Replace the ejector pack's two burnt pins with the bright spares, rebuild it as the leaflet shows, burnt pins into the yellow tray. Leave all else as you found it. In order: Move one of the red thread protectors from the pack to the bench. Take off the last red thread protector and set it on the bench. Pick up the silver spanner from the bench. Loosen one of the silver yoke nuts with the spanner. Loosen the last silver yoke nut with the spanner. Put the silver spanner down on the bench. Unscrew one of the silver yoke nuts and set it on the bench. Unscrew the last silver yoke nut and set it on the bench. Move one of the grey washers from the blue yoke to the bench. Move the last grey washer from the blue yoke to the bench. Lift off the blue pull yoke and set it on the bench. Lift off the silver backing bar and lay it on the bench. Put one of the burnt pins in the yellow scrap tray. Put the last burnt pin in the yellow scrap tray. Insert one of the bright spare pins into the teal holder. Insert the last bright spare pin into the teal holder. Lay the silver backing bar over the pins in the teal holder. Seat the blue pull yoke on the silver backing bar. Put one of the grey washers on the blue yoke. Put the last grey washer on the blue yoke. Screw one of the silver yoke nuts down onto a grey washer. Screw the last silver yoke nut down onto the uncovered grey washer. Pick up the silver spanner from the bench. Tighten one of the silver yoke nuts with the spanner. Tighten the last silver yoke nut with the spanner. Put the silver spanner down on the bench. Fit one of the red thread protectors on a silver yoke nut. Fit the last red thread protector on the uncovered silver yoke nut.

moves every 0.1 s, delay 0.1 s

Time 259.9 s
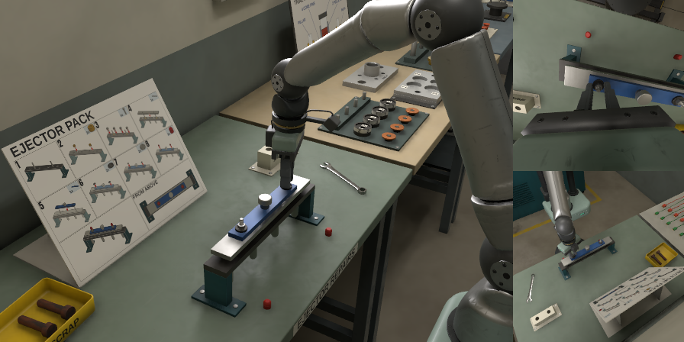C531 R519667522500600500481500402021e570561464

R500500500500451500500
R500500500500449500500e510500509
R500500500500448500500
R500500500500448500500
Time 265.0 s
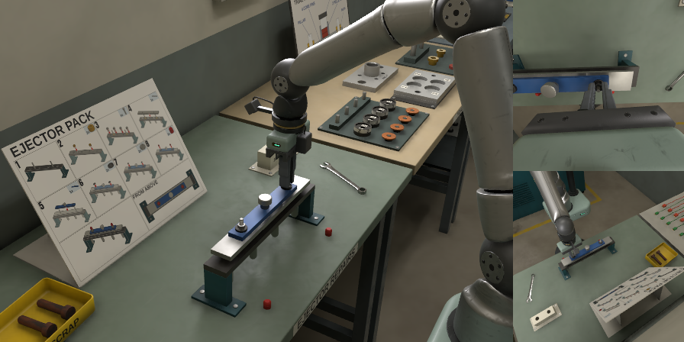C531 R519667522500600500555500583012e581563475

R500500500500551500500
R500500500500552500500
R500500500500552500500e494499495
R500500500500551500500
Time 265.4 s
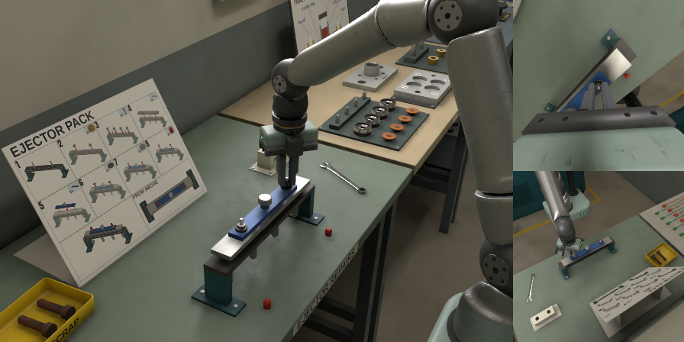C531 R519667522500600500598500519012e578562471

R500500500500551500500
R500500500500552499500
R500500500500552499500
R500500500500551500500
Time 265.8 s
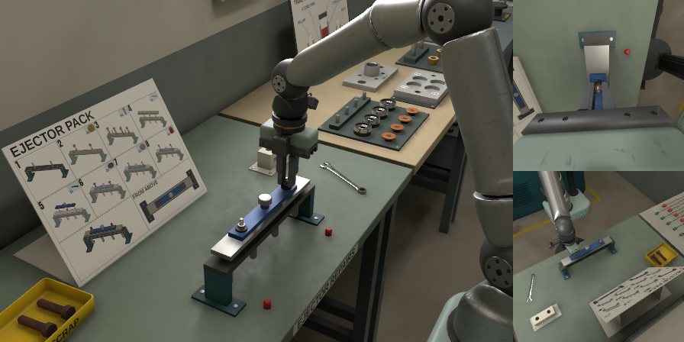C531 R519667522500600500583500444012e575562469

R500500500501551500500
R500500500501552500500
R500500500500550500500e496500495
R500500500500541500500
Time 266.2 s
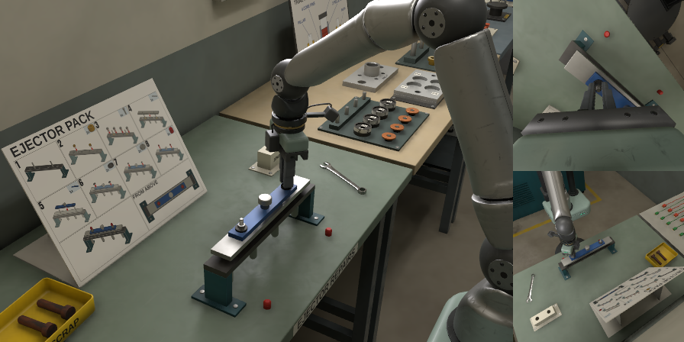C531 R519667522500600500518500402012e571562465

R500500500500529500510
R500500500500515500508
R500500500500505500500
hold
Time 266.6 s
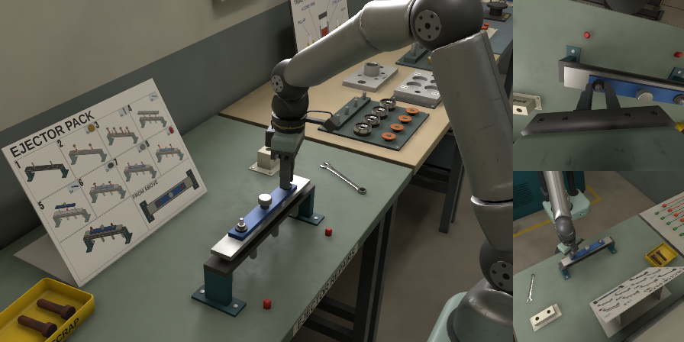C531 R519667522500600500472500404020e570562464

R500500500500497500500
R500500500500484500500
R500500500500470500500
R500499500500458500500
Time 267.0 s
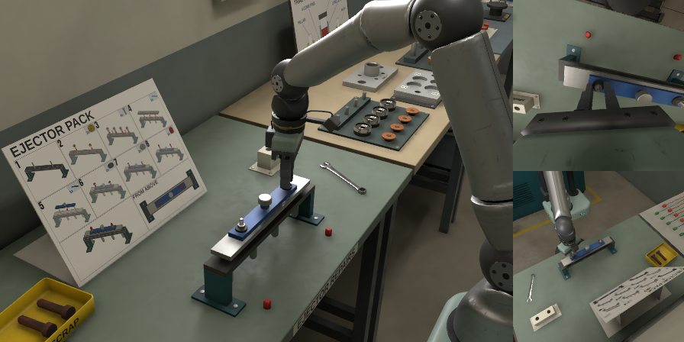C531 R519667522500600500482500402020e570562464

R500499500500451500500
R500500500500449500500
R500501500500449500500
R500500500500449500500e509500509
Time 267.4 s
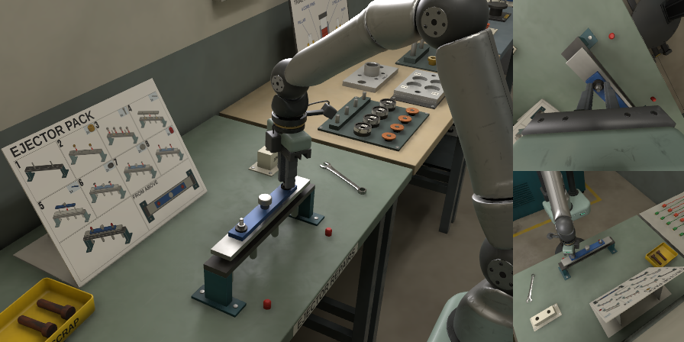C531 R519667522500600500550500413020e573562467

R500500500500448500500
R501500500500448500500
R500500500499448500500
R500500500499449500500
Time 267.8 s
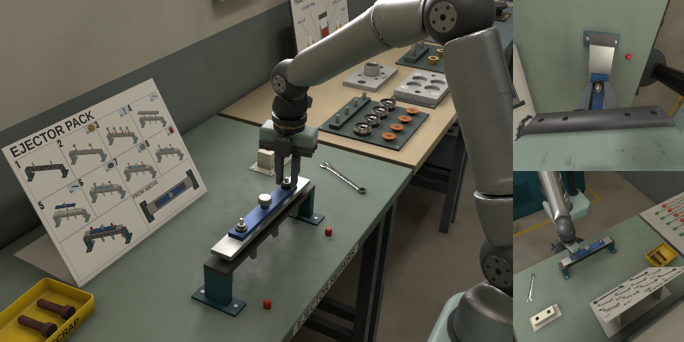C531 R519667522500600500597500475020e576562470

R500501500500449500500
R500500500500448500500
R500500500500448500500e510502510
R500500500500449500500
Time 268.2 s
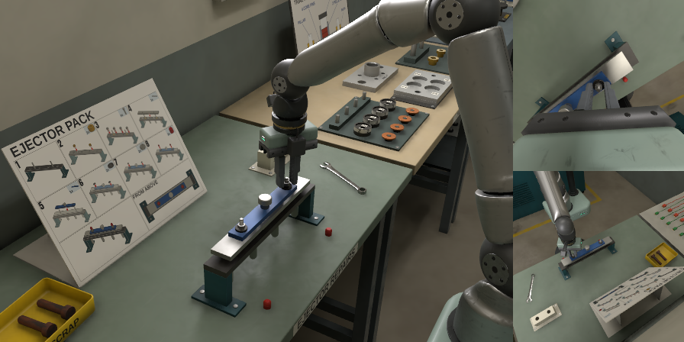C531 R519667522500600500586500551020e579562473

R501500500500449500500
R500500500500448500500
R500500500500448500500
R500500500500449500500
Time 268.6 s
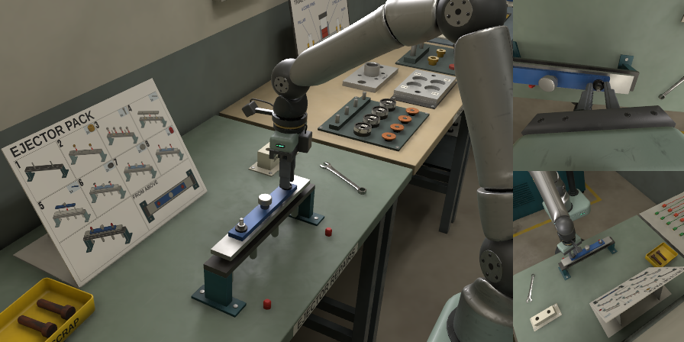C531 R519667522500600500524500597020e583563477

R500501500500449500500e510505513
R500501500500448500500
R500500500500448500500
R500500500500449500500
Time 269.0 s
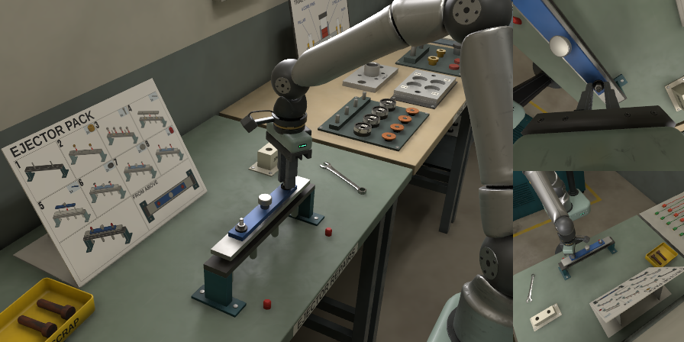C531 R519667522500600500447500585020e588565482

R500500500500449500500
R500500500500448500500
R500500500500450500500e512510516
R500500500500460500500
